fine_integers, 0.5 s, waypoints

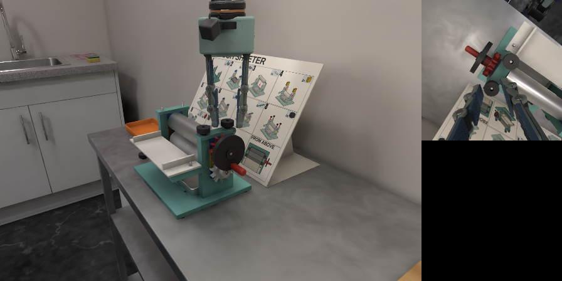R 510 63 983, 1 0 -100, -76 64 -1, 36. Base. Camera 186 -389 1171, 49 78 -40, 84 -54 -2
50961,6321,98330,-13228,28428,-54,3573,0,0,0

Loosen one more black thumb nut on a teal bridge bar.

50965,6292,98328,3698,31133,15,3576,-6,10,0
